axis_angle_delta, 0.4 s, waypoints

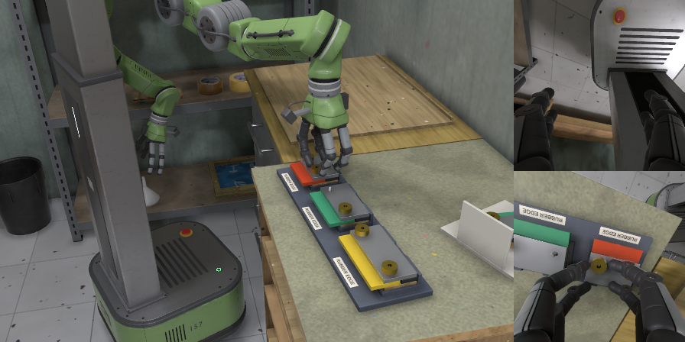R 139 -693 925, 0 0 -100, 3 100 0, 26, tips 18 -21 147, 18 21 147, -18 21 146, -18 -21 147. L 59 189 552, -42 0 -91, 0 -100 0, 126, tips 18 74 147, 18 -74 147, -18 -74 147, -18 74 147. Base. Camera -451 -1445 1465, 43 75 -50, 85 -53 -5

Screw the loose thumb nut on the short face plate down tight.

right position: -0.1 0.5 -0.2; rotation: 0.00 0.00 1.00 17.6; gripper: 2.7; thumb: 0.0 0.0 0.0; index: 0.0 0.0 0.0; middle: 0.0 0.0 0.1; ring: 0.0 0.0 0.0
left position: 0.0 0.0 0.0
base: 0.0 0.0 0.0
